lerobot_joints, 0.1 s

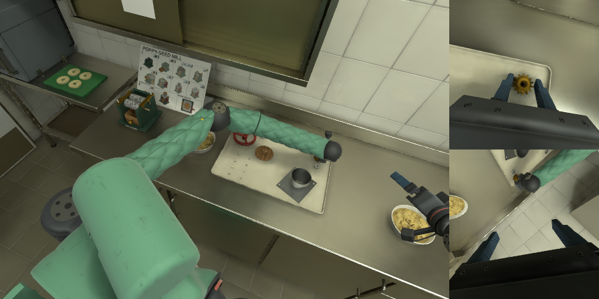R joints 101 100 -79 131 -88 49 -133, 603 -493 414, 80 34 -50, -6 87 49, 110. L joints 89 -5 -106 64 -121 70 88, 939 -271 40, 57 8 -82, 13 -99 0, 44. Torso joints 665. Base. Camera 35 -197 999, 55 28 -79, 51 -86 5
{"right_j1.pos": 101.4, "right_j2.pos": 100.1, "right_j3.pos": -78.7, "right_j4.pos": 130.9, "right_j5.pos": -88.0, "right_j6.pos": 48.8, "right_j7.pos": -133.4, "right_grip.pos": 100, "left_j1.pos": 88.8, "left_j2.pos": -5.3, "left_j3.pos": -106.1, "left_j4.pos": 64.3, "left_j5.pos": -121.0, "left_j6.pos": 69.9, "left_j7.pos": 88.3, "left_grip.pos": 40, "t1.pos": 665.2, "forward.pos": 0.0, "left.pos": 0.0, "turn_left.pos": 0.0}

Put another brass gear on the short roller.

{"right_j1.pos": 101.4, "right_j2.pos": 100.0, "right_j3.pos": -78.6, "right_j4.pos": 130.9, "right_j5.pos": -88.1, "right_j6.pos": 48.9, "right_j7.pos": -133.2, "right_grip.pos": 100, "left_j1.pos": 88.4, "left_j2.pos": -5.2, "left_j3.pos": -106.3, "left_j4.pos": 64.4, "left_j5.pos": -121.3, "left_j6.pos": 69.4, "left_j7.pos": 88.1, "left_grip.pos": 3, "t1.pos": 665.3, "forward.pos": 0.0, "left.pos": 0.1, "turn_left.pos": 0.0}
